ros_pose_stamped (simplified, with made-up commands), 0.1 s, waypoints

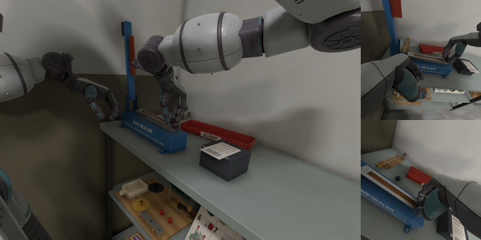R 464 98 120, 1 -1 -100, 100 7 1, 18, tips 21 38 153, 33 75 154, 9 78 154. L 293 272 107, 6 -71 -70, -98 -19 11, 30, tips 21 -33 153, 30 -83 155, 6 -83 155. Base. Camera -27 -439 334, 68 68 -29, 72 -68 10
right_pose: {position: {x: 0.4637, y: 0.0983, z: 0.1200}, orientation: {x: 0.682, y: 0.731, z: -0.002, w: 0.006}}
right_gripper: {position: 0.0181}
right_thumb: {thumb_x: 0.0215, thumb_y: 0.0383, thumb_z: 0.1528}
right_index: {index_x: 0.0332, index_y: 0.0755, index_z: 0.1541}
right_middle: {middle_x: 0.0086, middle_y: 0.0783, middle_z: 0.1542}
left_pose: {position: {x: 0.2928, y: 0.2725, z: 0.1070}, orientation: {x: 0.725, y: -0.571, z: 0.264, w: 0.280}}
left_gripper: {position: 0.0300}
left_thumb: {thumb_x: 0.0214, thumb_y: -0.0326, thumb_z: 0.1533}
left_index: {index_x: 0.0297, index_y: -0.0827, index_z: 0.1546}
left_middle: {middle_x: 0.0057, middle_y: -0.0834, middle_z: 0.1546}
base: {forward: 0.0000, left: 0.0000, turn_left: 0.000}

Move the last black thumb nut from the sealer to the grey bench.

right_pose: {position: {x: 0.4632, y: 0.0979, z: 0.1202}, orientation: {x: 0.344, y: 0.939, z: -0.001, w: -0.002}}
right_gripper: {position: 0.0034}
right_thumb: {thumb_x: 0.0216, thumb_y: 0.0513, thumb_z: 0.1497}
right_index: {index_x: 0.0332, index_y: 0.0715, index_z: 0.1531}
right_middle: {middle_x: 0.0086, middle_y: 0.0730, middle_z: 0.1524}
left_pose: {position: {x: 0.2931, y: 0.2723, z: 0.1068}, orientation: {x: 0.724, y: -0.574, z: 0.264, w: 0.277}}
left_gripper: {position: 0.0306}
left_thumb: {thumb_x: 0.0216, thumb_y: -0.0327, thumb_z: 0.1534}
left_index: {index_x: 0.0297, index_y: -0.0830, index_z: 0.1546}
left_middle: {middle_x: 0.0057, middle_y: -0.0834, middle_z: 0.1547}
base: {forward: 0.0000, left: -0.0001, turn_left: 0.000}
